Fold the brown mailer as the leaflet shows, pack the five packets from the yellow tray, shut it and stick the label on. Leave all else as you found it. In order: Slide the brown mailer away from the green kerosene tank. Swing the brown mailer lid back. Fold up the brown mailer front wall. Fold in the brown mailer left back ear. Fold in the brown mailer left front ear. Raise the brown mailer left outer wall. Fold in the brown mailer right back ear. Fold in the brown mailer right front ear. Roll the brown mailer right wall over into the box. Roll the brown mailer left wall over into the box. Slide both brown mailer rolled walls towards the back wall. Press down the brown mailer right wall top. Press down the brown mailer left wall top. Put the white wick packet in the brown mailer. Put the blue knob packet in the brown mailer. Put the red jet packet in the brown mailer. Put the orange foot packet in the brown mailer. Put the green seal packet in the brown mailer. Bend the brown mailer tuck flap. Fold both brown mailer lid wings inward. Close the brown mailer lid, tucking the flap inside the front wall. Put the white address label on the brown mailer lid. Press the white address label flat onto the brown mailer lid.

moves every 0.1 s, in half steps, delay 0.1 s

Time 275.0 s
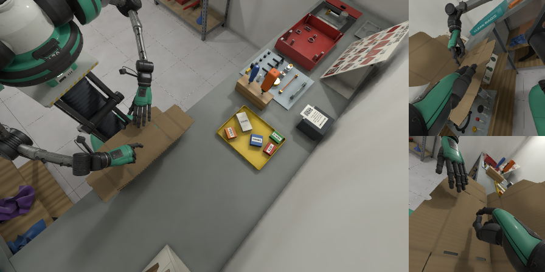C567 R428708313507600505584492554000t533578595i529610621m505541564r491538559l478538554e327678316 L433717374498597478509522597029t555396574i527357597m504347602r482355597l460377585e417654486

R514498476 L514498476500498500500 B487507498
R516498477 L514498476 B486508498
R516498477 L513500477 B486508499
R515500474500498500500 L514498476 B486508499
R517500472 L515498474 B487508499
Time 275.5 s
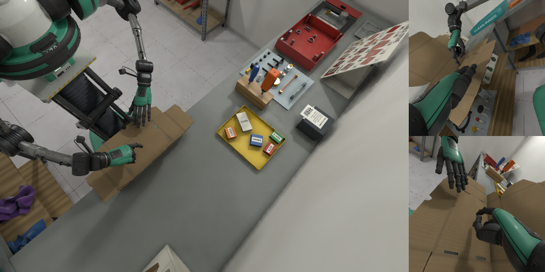C567 R427708313507600505584492554000t533578595i529610621m505541564r491538559l478538554e328677319 L433717374498597478509522597029t555396574i527357597m504347602r482355597l460377585e415660486

R515500474 L515500474 B488508499
R515500478 L513500477 B488507499
R512500482 L511500480 B489506499
R508498483 L508498483 B491505499
R507498485 L508498486 B493504499
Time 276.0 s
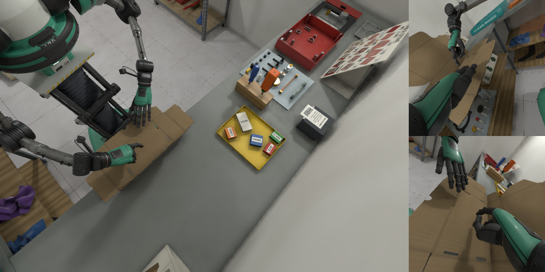C567 R428708313507600505584492554000t533578595i529610621m505541564r491538559l478538554e329675323 L433717374497597478509523597029t555396574i527357597m504347602r482355597l460377585e414664487

R506500489 L507500491 B495503499
R505502494 L503500492 B497502500
hold
hold
hold
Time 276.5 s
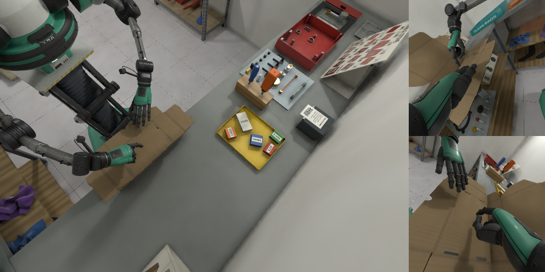C567 R428708313507600505584492554000t533578595i529610621m505541564r491538559l478538554e330675324 L433717374497597478509523597029t555396574i527357597m504347602r482355597l460377585e413665487

R509518495 L459508516494496501500
R517532488 L420516531489492501500
R513532493 L401520539487492500500
R504526498500502497500 L406522538486492499500
R500524500 L424536529487494500500
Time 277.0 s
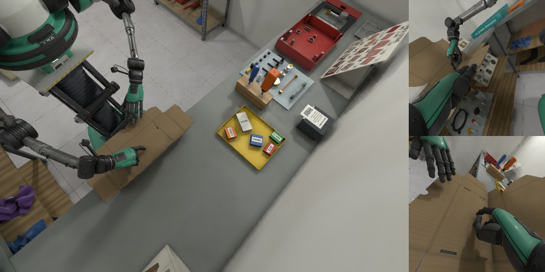C567 R430713311506600505584492554000t533578595i529610621m505541564r491538559l478538554e332675324 L420719379498596471505529596029t555396574i527357597m504347602r482355597l460377585e404662495

R500520500 L449550516489496501500
R500516500i500498501 L476560504492498501500
Ri499498501 L497562495493500502500
L511546480
L522524466497500500500
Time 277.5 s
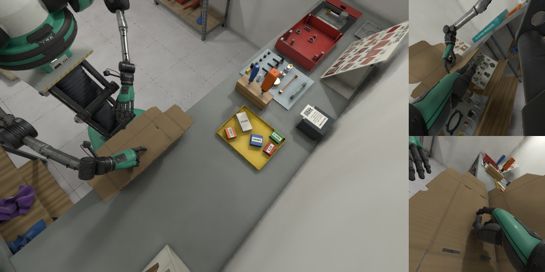C567 R430716311510599506584489553000t533578595i530611620m505541564r491538559l478538554e331675325 L408732383499593462502538592029t555396574i527357597m504347602r482355597l460377585e402661498

Ri499498502 L523506455
R499512502i499497502 L523500455
L515498471
Ri498496502
hold
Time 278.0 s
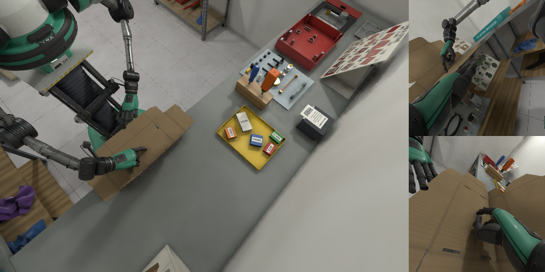C567 R430716311510599506584488553000t533578595i529612621m505541564r491538559l478538554e331675325 L413735373499592461502539592029t555396574i527357597m504347602r482355598l460377585e405667490

Ri498495502
Ri499496502 L501496498
L503484500
L503470500l500500499e481500508
Ri499497501 L504462498
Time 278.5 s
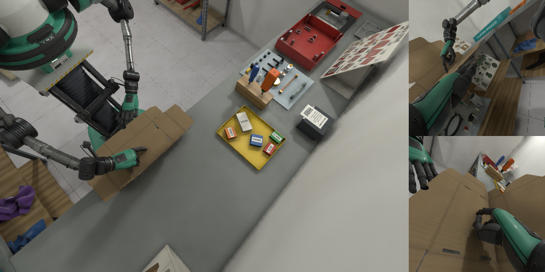C567 R430716311510599506584488553000t533578595i529611621m505541564r491538559l478538554e331675325 L413734373499592461502539592029t555396574i527357597m504347602r482355598l460377586e404666490

L505458497
R499514502 L507458495501500498500
Ri499494502 L508460493l501497497
Ri499493503 L513460490501502498500
Ri499491503 L517462485501502498500
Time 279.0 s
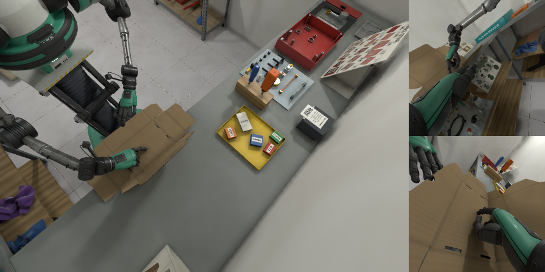C567 R430715311511599507584487553000t533578595i529614620m505541564r491538559l478538554e331675325 L414724373499592462501538592029t555396574i527357597m504347602r482355598l460379587e400666492

Ri499490504 L521466483502500497500
Ri500489504 L525468479504500498500l500497497
Ri500488504 L527470475506500499500r499498498l499496496
Ri501487504 L528472474507500498500r499498497
Ri501487504 L531474474510500497500
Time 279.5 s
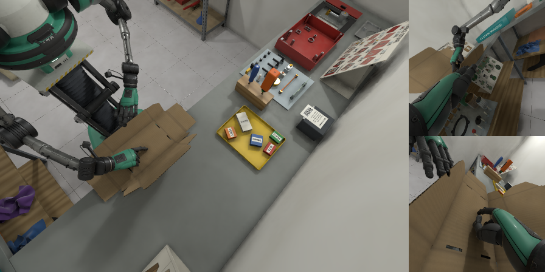C567 R431715311512599507584486553000t533578595i527614620m505541564r491538559l478538554e331675325 L418716369498594465502535594029t555396574i527357597m504347602r484357600l462379588e402669488

L533476475514500498500r498497496e516520457
R496518502495498509500i502487504 L534482473517500498500l497497495e518520451
Ri502487504 L532488472518500499500r496496495l497497496
L532492472524500499500r495495495l499500500
Ri502487505 L532496472528500500500l501502502
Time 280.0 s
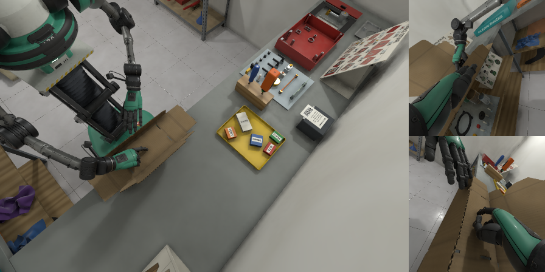C567 R431716311510599506584488553000t533578595i528612620m505541564r491538559l478538554e332675325 L426711363500597477503523597029t555396574i527357597m504347602r485357599l459375582e406673477

Ri502486505 L530508475523500500500r495497497l501502503
L525522479514498501500l501501502
Ri502486504 L521532483r496501500l500501501
Ri502485504 L516534487m500501501l500501500
R494514501 L512530492r493502502
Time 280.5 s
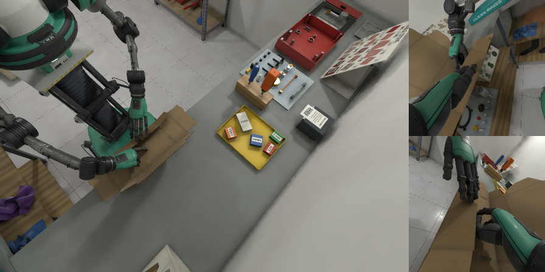C567 R431716311510599506584488553000t533578595i527611621m505541564r491538559l478538554e332675325 L432713358500600491503509600029t555396574i527357597m506346601r485352594l460377585e412675466

L509524495509498502500r493504503l500500499
Lm497502502r492504504
L507520495m496501502r492505504l500500501
Ri503488504 Lr491505504l500500501
Lr490506504
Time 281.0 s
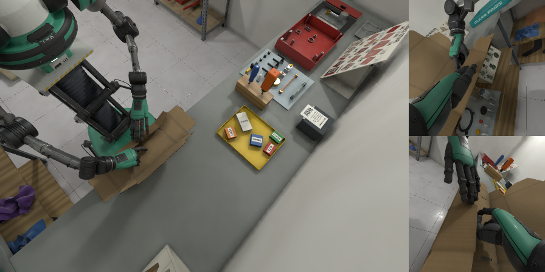C567 R431715312510599506584488552000t533578595i528609622m505541564r491538559l478538554e332675325 L433715357502599487504513599029t555396574i527357597m507347601r486353595l460377585e412675466

Lm495501502r490504501e481514469
Lr489505502e458524459
Ri503489503 L508518496m495501501r489504501e448526453
Lm495504504r489504503e449522452
Ri503490503 Lm495505505r490504504
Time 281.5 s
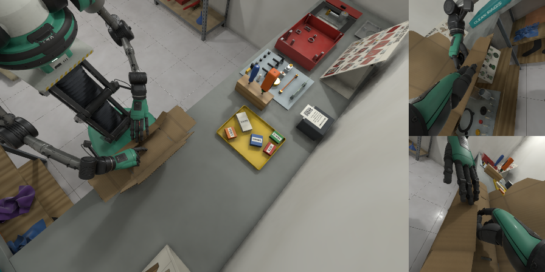C567 R431715311510599506584488552000t533578595i529609622m505541564r491538559l478538554e332675325 L433715357502599487505513599030t555396574i527357597m506346602r483353592l460377585e404679463

Ri503490502 Lm494502501r490504505e490506474
Lm494501500r491504505
Lm494500499r491505505
Lr491505505
Lr491505506
Lm494500498r491505506
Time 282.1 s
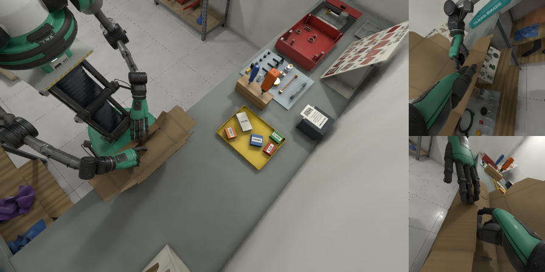C567 R431716311510599506584488552000t533578594i529610621m505541564r491538559l478538554e332675325 L433715357502599487505513599029t555396574i527357597m505347603r482353594l460377585e399680460

Lm494501498
hold
Lm495503501r491506506
Lm495502499
Lr492507507
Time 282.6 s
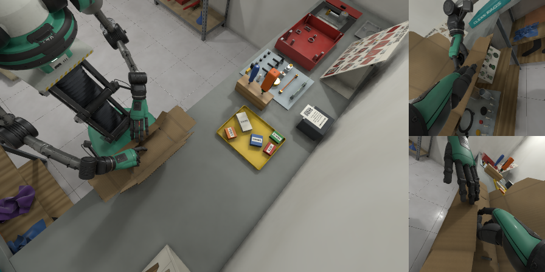C567 R431716311510599506584488552000t533578594i529610621m505541564r491538559l478538554e332675325 L433715357502599487505513599029t555396574i527357597m504347600r482352594l460377585e399680460

Rt499500500 Lm496501501r492507508
hold
Ri502489504 Lm498501502r492508509
Lm498501502r492510511
Rt501500500 Lr492510510
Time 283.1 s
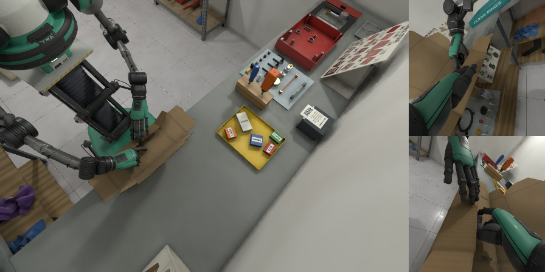C567 R431716311510599506584488552000t532578595i529610621m505541564r491538559l478538554e332675325 L433715357502599487505513599029t555396574i527357597m502347600r482352594l460377585e399680460

Lm499502503
Ri502490503 Lm500502503r492510510
Lm500502503r492510510
Lm500501502r492509508
Lm500502503
Lm500501502r492508507
Ri502491502 Lm500500501r491508507
Lm500498499r491508506
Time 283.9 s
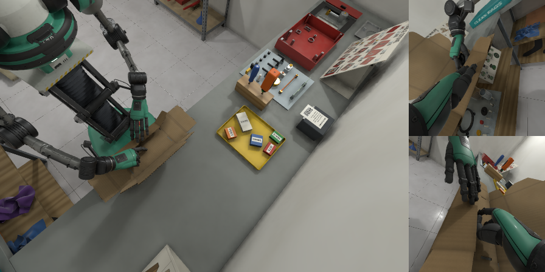C567 R431716311510599506584488553000t533578594i529610622m505541564r491538559l478538554e332675325 L433714356503599486505513599028t555396574i527357597m503349604r483356599l460377585e399680460

Ri502490502 Lr491508506
Ri502490503 L506522502m500497496r491507505
L497508513518494509500m500499498r491506504
L485492529520492511500r491505503
L470498538505492509500m501498497r492504502
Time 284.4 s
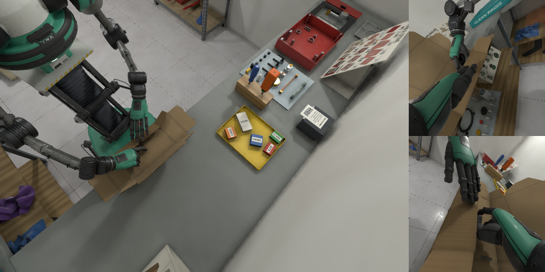C567 R431716311510599506584489553000t533578594i529610621m505541564r491538559l478538554e332675325 L432714357501599488504512599029t555396574i527357597m504348604r481356599l460377585e399680460

L458514543484494508500r494502499
L453522547478498505500r496499496
Ri500489504 L459522549482500504500m500497496r499498496
Ri500490504 L474502561493500502500r500497495e467472568
L496476579503498502500r506498499e484466569
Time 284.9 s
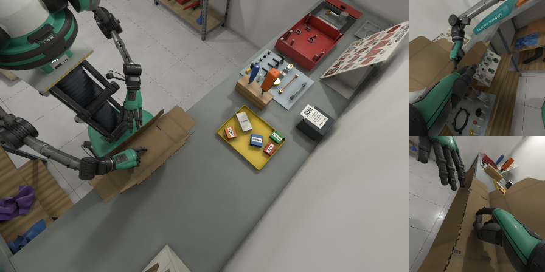C567 R431716311510599506584488553000t533578594i530610621m505541564r491538559l478538554e332675325 L422715368498597477501524597028t555396574i527357597m505349605r473359599l460377585e388677476

Ri500490503 L526460580512500501500r508499500e514468557
Ri500491503 L555460569516502500500r508500502e543476536
L576462555517504501500r505500501e562484518
L586464545517504501500r502499500e572488506
L589464542518502499500r500498499e574486500
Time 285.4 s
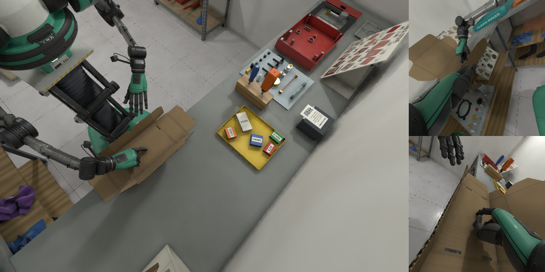C567 R431716311510599506584488553000t533578594i529610622m505541564r491538559l478538554e332675325 L431706387498599484501516599028t555396574i527357597m504349605r482357599l460377585e393670489

Ri500491502 L589464542518502499500e572484496
R496502502 L592468535514504501500
R496488502 L597472523509508502500
R494476501 L600478503499510502500r500500499
R497468500i499495501 L599484481489514501500
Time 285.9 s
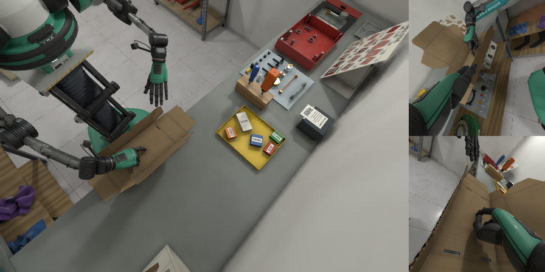C567 R430715312509599506584490553000t533578594i529605623m505541564r491538559l478538554e331675325 L456697397497600497505503600028t555396574i527357597m504349605r482355598l460377585e412666487

R497476500i500505499 L597490467483516502500r500500499
R500490500i500508498 L598494463479518501500
Ri500508498 L599496461478518503500
R500500500 L597496462478516503500
L565496472486510502500
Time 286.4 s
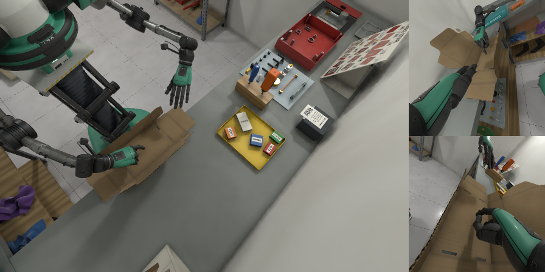C567 R430710312508600505584491554000t533578594i529608622m505541564r491538559l478538554e331675324 L482695389493598483519518596028t555396574i527357597m504349605r482355597l460377585e429664470

hold
hold
L498500503
hold
hold
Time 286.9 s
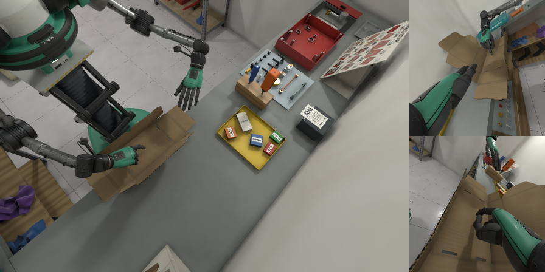C567 R430710312508600505584491554000t533578594i529610622m505541564r491538559l478538554e331675324 L490694385491597477523525594028t555396574i527357597m504349605r482355597l460377585e435662463

Lt500501501i500501501m500498498
Lt501504505i501506507m500513511r501505506
Lt498511512i502515514m500567522r503542524l501515512
Lt490517516i502527521m501605492r506592509l509559517
Lt480521515i502522515m501592448r507599463l517583487
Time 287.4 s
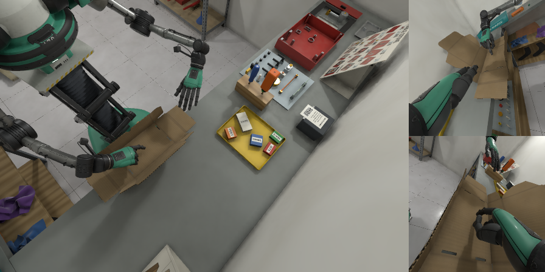C567 R430710312507600505584491554000t533578594i529610622m505541564r491538559l478538554e331675324 L490694385491597477523524594019t555400580i528363604m504370621r483366607l460380589e435662463

Lt481514509i501514508m502545442r505563442l515565458
Lt489509504i500509504
Lt496504500l504503479
Lt498502500m500499495r500499494l501500494
L499500502t499501501m500499496r500498495l500499495
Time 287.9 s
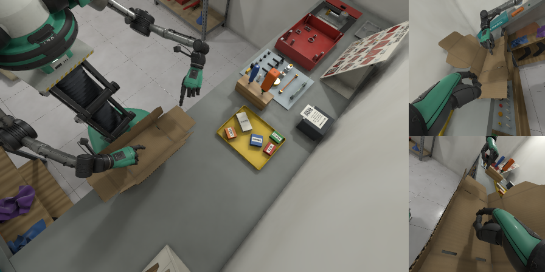C567 R430710312507600505584491554000t533578594i529610622m505541564r491538559l478538554e331675324 L490694385491597477523524594000t534421595i529389621m506461568r490464563l478463559e435662463

R503500502 L499500504t500501500r500500498l500500498 B500500498
R505500507500498500500 L500500510500498500500r500499498l500500498 B501501495
R507498511500496500500 L498500516498496499500l500500499 B502501492
R510498513500494500500 L497500523500494500500 B503502489
R512500514500494500500 L496500528500494500500 B503502486
